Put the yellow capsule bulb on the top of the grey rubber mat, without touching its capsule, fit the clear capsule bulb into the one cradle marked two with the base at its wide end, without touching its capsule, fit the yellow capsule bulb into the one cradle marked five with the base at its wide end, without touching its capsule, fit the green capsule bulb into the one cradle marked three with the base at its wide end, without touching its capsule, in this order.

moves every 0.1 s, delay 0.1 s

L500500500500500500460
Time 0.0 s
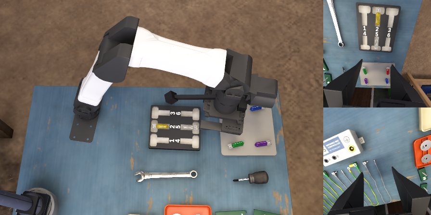C568 R504721189496600501515500599075 L527723335497600500515500599075

L496501500500499499460
L490502499500499497460
L479505499500498495475
L468508499500496494500
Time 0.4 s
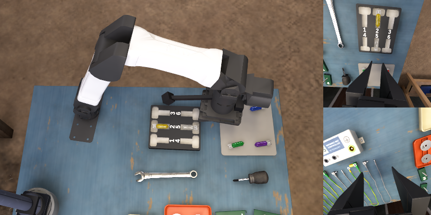C568 R504721189496600501515500599075 L523724335500600500514500599019

L458510499500495492500
L452513499500494491500
L451514499499495492500
L453515500499495493500
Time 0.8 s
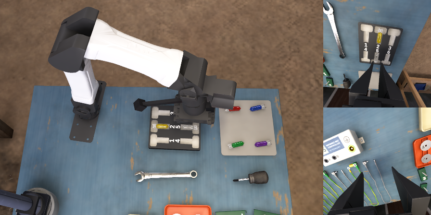C568 R504721189496600501515500599075 L507729334511599499507500600019

L461516501500495494500
L469517501500496495500
L480517501
L488514501
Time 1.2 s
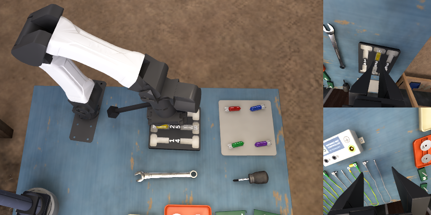C568 R504721189496600501515500599075 L495735334517598499503500600019

L495510500
hold
hold
L499500501
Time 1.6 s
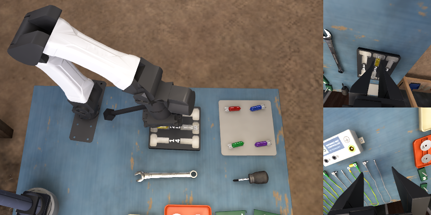C568 R504721189496600501515500599075 L494737334517598499502501600019

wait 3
L499508503502500500500
L498515505502500501500
L498518505502500501500
L498516503502500501500
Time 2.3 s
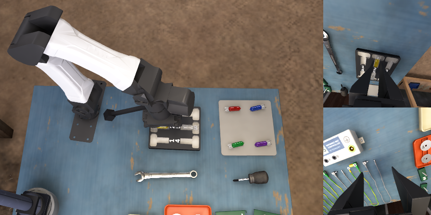C568 R504721189496600501515500599075 L493740335517599500502499600019

L499514502
L499512502
hold
hold
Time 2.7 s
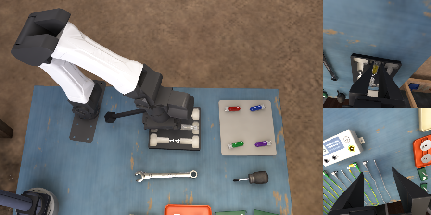C568 R504721189496600501515500599075 L493745336517599501502498600019

hold
L499502501
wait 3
L499501501501500500497
hold
L499501501500500500497
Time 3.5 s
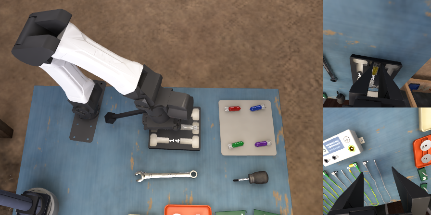C568 R504721189496600501515500599075 L493745336517599502503498600016

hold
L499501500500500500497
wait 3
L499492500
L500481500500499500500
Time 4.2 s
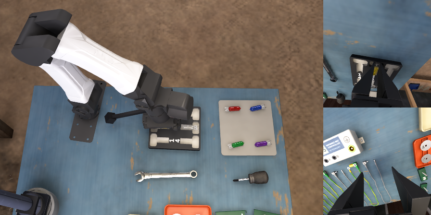C568 R504721189496600501515500599075 L493745336517599502503498600013

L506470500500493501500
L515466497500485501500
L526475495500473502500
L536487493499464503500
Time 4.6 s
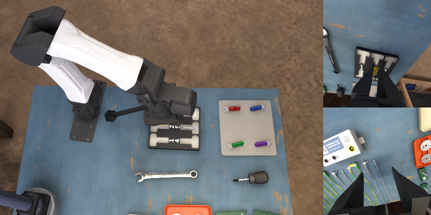C568 R504721189497600501515500599075 L496735335515599503490498599014

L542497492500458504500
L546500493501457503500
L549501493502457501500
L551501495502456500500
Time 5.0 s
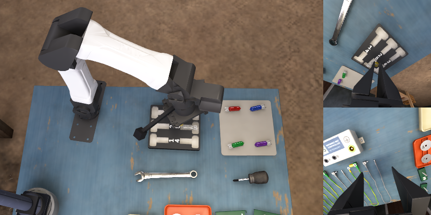C568 R504721189496600501515500599075 L512733332507599510440497580013

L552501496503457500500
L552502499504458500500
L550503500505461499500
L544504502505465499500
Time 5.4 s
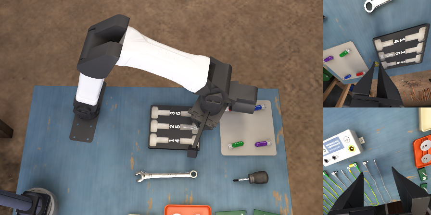C568 R504721189496600501515500599075 L531733331500599516407495535013

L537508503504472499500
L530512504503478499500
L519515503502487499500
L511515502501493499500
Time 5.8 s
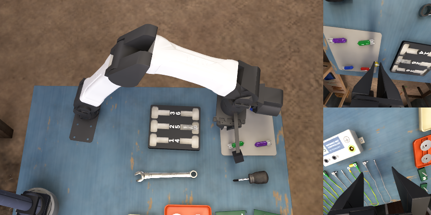C568 R504721189496600501515500599075 L544736331496598520400495501013

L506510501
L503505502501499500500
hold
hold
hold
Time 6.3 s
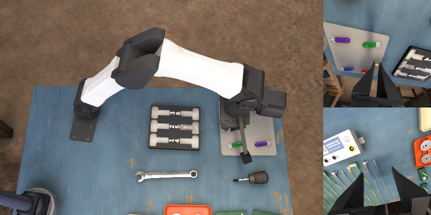C568 R504721189496600501515500599075 L546738331495598519400496498013

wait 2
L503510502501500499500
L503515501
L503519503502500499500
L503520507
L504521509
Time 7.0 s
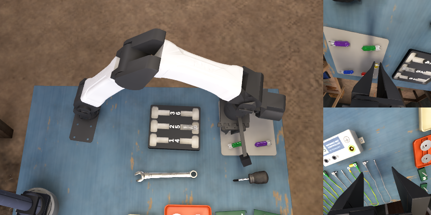C568 R504721189496600501515500599075 L546740329497598518400497500013

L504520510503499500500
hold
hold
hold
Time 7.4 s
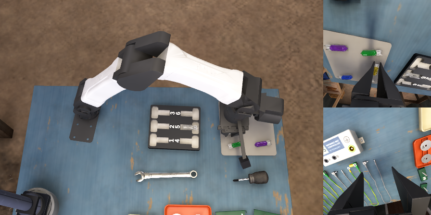C568 R504721189496600501515500599075 L547745330497598518400498499013

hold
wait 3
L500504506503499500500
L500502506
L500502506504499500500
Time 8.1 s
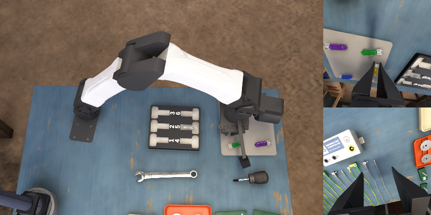C568 R504721189496600501515500599075 L547745330498598519400498499013

L499503507
L500502508
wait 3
L499502505
hold
hold
L499502505503500501514
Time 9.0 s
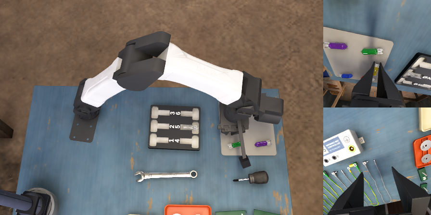C568 R504721189496600501515500599075 L547745331498598521400498498013

hold
L500502506502499500500
hold
L500497501
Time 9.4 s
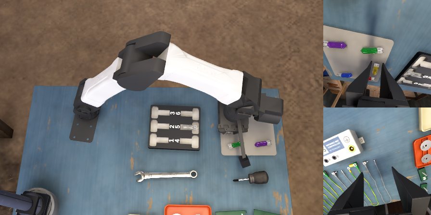C568 R504721189496600501515500599075 L547745331498598522400498498027

L500487500500500500500
L497477500499505500497
L490470496497516500500
L482472497495528499497
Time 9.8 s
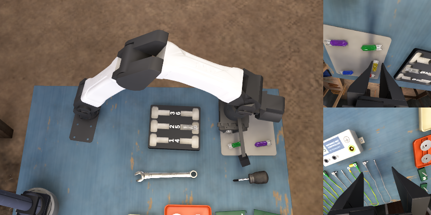C568 R504721189496600501515500599075 L544738330499598520401497511021

L476481497494540498500
L470491497495547498500
L469498501497549497500
L469500503499550496500
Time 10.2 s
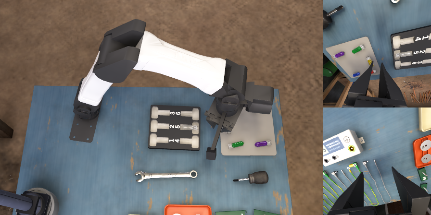C568 R504721189496600501515500599075 L535734330510599512419501559021

L470500505500551496500
L475500506501549495500
L480501507502543494500
L484504507503537494500
